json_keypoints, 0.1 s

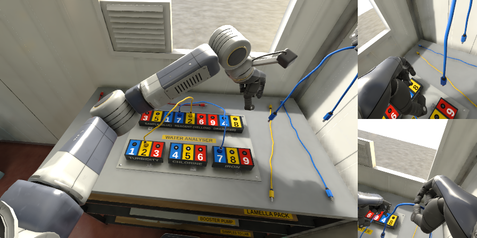R 486 -327 1241, 25 46 -85, 96 -5 26, 0, tips 17 35 107, 20 49 108, 7 44 66, -10 42 59, -21 41 54. L 508 -198 1054, -18 -29 -94, -85 53 0, 32, tips 16 -14 111, 16 -78 110, 6 -43 74, -10 -40 66, -21 -39 60. Base. Camera 113 6 1387, 68 6 -73, 9 -100 0
{"right": {"points": [455.0, -382.3, 1343.0, 475.9, -326.9, 1238.2, 495.2, -328.0, 1243.4], "thumb": [17.2, 35.5, 106.5], "index": [20.2, 49.3, 108.1], "middle": [6.7, 44.5, 66.4], "ring": [-9.8, 42.1, 59.1], "little": [-21.2, 40.9, 53.6]}, "left": {"points": [529.7, -163.3, 1167.0, 485.9, -184.0, 1054.3, 529.6, -211.3, 1054.1], "thumb": [15.5, -14.4, 111.1], "index": [16.0, -78.4, 110.3], "middle": [6.0, -43.4, 74.3], "ring": [-9.7, -40.1, 66.3], "little": [-21.0, -38.8, 59.7]}, "base": [0.0, 0.0, 0.000]}

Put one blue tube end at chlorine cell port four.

{"right": {"points": [454.8, -382.6, 1343.1, 475.7, -327.3, 1238.2, 495.0, -328.4, 1243.4], "thumb": [18.1, 39.6, 104.5], "index": [20.8, 45.2, 105.0], "middle": [6.8, 44.5, 66.0], "ring": [-9.9, 42.1, 59.1], "little": [-21.2, 41.0, 53.1]}, "left": {"points": [512.7, -179.1, 1158.5, 470.0, -201.0, 1045.6, 514.8, -225.8, 1045.1], "thumb": [15.5, -14.4, 108.1], "index": [16.0, -77.4, 107.3], "middle": [7.0, -43.4, 74.3], "ring": [-10.6, -40.1, 66.3], "little": [-21.0, -39.8, 59.7]}, "base": [-0.1, -0.2, 0.000]}
